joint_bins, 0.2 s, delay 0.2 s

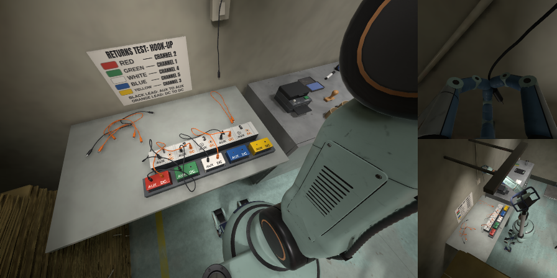R joints 0 3 58 7 16 -117, 643 12 1654, 100 4 9, 0 94 -34, 0, tips 0 -2 133, 11 7 132, -8 5 132. Torso joints 268. Base. Camera 39 189 1503, 51 -17 -85, -31 -95 0

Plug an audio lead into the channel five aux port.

128 128 128 128 128 128 0 128 128 128 128 128 128 128 128 128 128 128 128 128
